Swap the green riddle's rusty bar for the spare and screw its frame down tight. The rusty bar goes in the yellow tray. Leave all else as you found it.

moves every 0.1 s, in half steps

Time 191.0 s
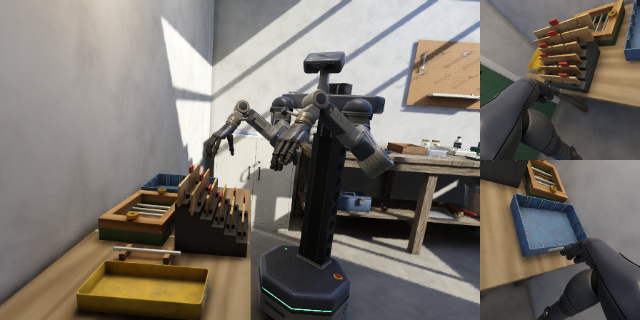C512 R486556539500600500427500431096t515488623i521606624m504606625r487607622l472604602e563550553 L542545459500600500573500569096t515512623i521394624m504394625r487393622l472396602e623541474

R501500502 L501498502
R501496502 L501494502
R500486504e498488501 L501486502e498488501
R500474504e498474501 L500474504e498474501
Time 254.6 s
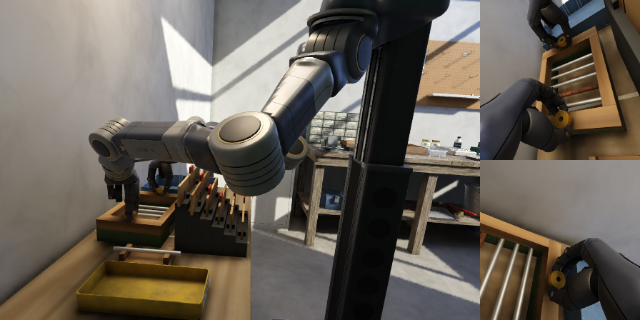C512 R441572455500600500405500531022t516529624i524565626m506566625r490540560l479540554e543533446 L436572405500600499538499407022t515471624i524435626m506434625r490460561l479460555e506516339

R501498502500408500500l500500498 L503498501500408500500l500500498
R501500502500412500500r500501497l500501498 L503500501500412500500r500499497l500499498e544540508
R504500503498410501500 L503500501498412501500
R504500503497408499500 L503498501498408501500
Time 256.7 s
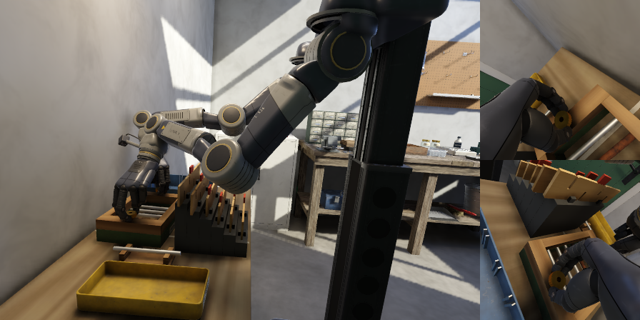C512 R440572455500600500556500417022t514529624i524564625m506566625r490543556l478542551e497513474 L436572406500600500527500596022t515472624i524435625m507435625r490458556l478458551e500531378

hold
Rt501508498i499496499m500495498 Lt501494499i499504499m500502499
R503498501500506500500t500502500i500499500m500499500 L503496501500506500500t500499500i500501500m500501500
R503498501500536500500t500499500i500501500m500501500 L503496501500536500500t500501500i500499500m500499500
R504498500500568500500t500498500i500502500m500502500e552556469 L503498501500568500500t500502500i500498500m500498500e533516447
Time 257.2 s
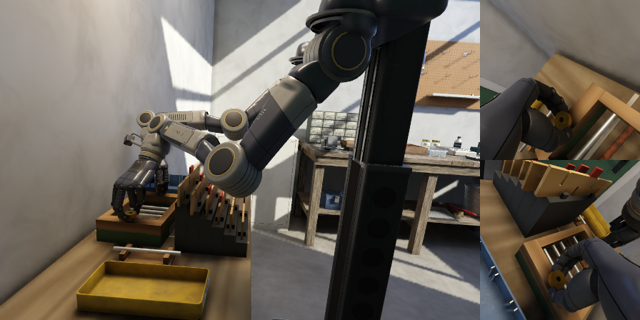C512 R440572455500600500540500408024t514527624i524566626m506567626r490543556l478542551e499516473 L436571406500600500545500589025t516473624i524434626m506433625r490458556l478458551e501532376

R505498502500588500500t500496500i500503500m500503500 L504498500500590500500t500503500i500496500m500496500
R504500500500600500500t500496500i500503500m500504500 L504500500500600500500t500503500e562518429
R504500500500604500500 L503500501500602500500i500497500r500501501l500501501
R503498501500602500500t501499500i500502500m500501500r500499502l500499502 L502498499500604500500m500499500r500503503e559504432
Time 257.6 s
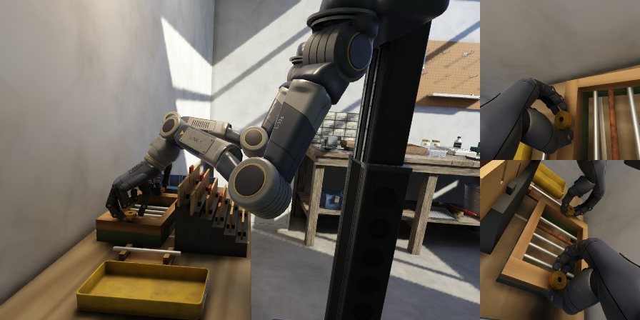C512 R441572455500600500466500406032t513523624i524569626m506571626r490543556l478542551e516530464 L436571406500600499594500534031t515476624i524430626m507430625r490458557l478459551e514536361

R501498502500602500500r500499504l501498503e586538466 L502498499500604500500r500502506l500501504
R503498501502602499500r501497505l501498505 L502500499500602500500l501501504
R503498501502600499500r500499506l500499503 L502500499502600499500r500500503l501501506e502458428
R502500499500596500500l500500502e565512474 L501500497502596499500r500500502
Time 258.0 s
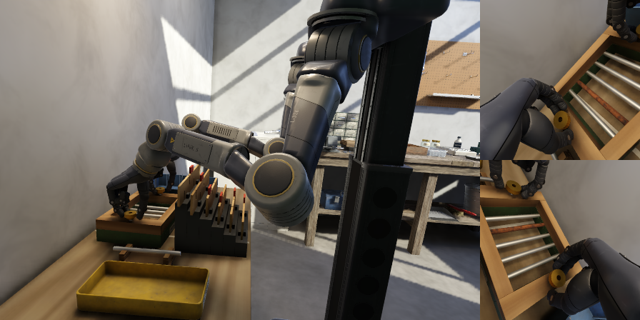C512 R441572456501600500414501448032t514523624i524570626m506571626r490540562l478539556e535537458 L437572406500600499594500467032t515476624i524429626m507430625r490460562l479460556e520531346

R502500499500592500500r500501503l500500502 L499498498502592499500r500500502l500501504
R502498499500590500500r500500502 L499498498500590500500r500500502l500500502
R500498500500592500500r500500502l501500502 L499498498500590500500r500500502
R502500499500594500500e503466445 L498496501501592497500r500500502
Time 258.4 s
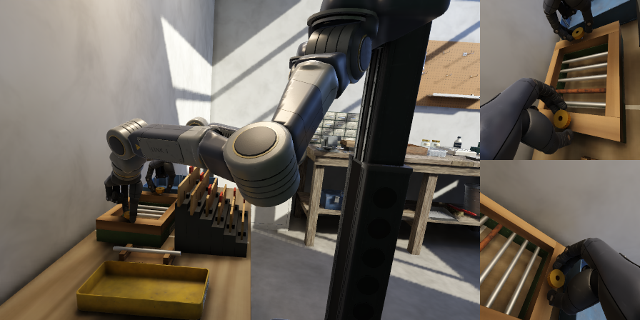C512 R441572456500600499401500516032t514523624i524570626m506571626r490540565l478539558e543536451 L437572405500600499552499414032t515477624i524429626m507430625r490460565l478461559e511519338

R502500499502596499500l500500502 L499496503502596499500
R501500497501600497500l500500501 L499496503502600499500
R502498499502600499500 L499496503500600500500
R500496500502592499500 L500496504501594502500
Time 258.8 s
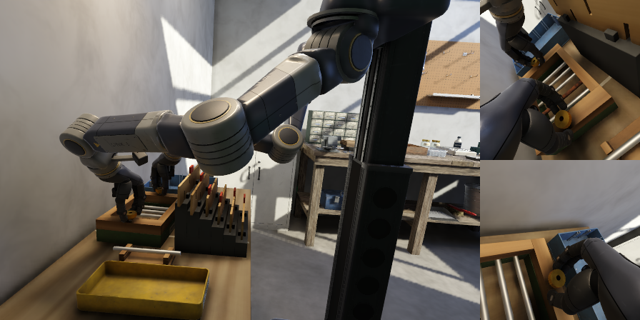C512 R441572455500600500445500583032t514523624i524570626m506571626r490541566l478539559e537526441 L436571405500600499471499404032t515477624i524429626m507430625r490460566l478461560e495511347

R499496503502572499500 L502498504500574500500
R502494504500538500500 L504498503500538500500
R504496503500512500500
hold
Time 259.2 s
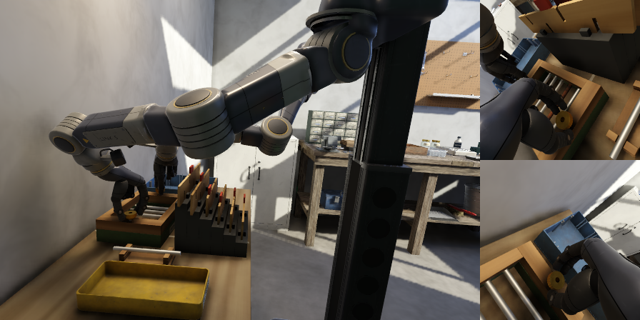C512 R440572455500600500468500595032t514523624i524570626m506571626r490541566l478539559e529520439 L436571405500600500448500415032t515477624i524429626m507430625r490460566l478461560e488508355

hold
hold
R501500502
L501500502
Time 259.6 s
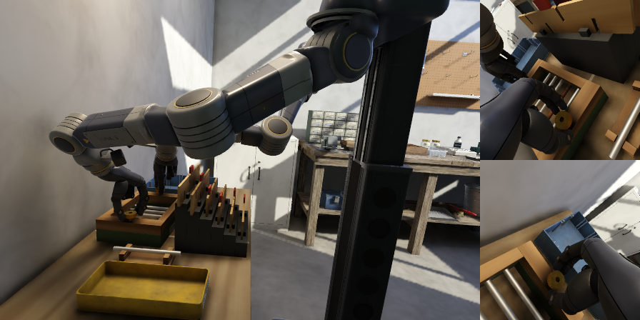C512 R440572455500600500468500595032t514523624i524570626m506571626r490541566l478539559e528520439 L436572405500600500448500414032t515477624i524429626m507430625r490460566l478461560e488508355

hold
hold
Rt501502501i499496500m500497500 Lt500498500i500503500m500503500
R500500500t501504501i499493500m500494500 L503498501500498500500t500495500i500506500m500505500
R500500500500498500500t501505500i500493500 Li500506500m500505500
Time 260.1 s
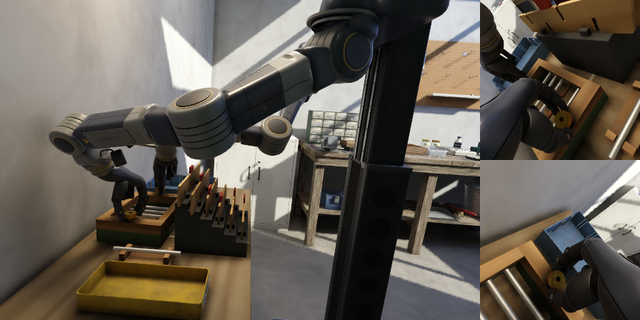C512 R440572455500600500467500595026t515526625i524566626m506567626r490541566l478539559e528520439 L436572405500600500449500414026t516474624i524433626m507433625r490460566l478461560e488508355

Rt500507500i500498500m500494500 Lt499496500i500506500m500505500
R503498501498498501500t500504499i500497499m500498499 Lt500499500i500502500m500501500
R503498501498492501500t501509497i499494498m500496498r500500498l501500499 L503500501500492500500t500494498i499504498m500503498r500500499l500500499e502496495
R503500501500464500500t501511497i499493498r500500497l501500497 L502500499500464500500t501488497i499506498m499505498r500500497l501500497e523510469
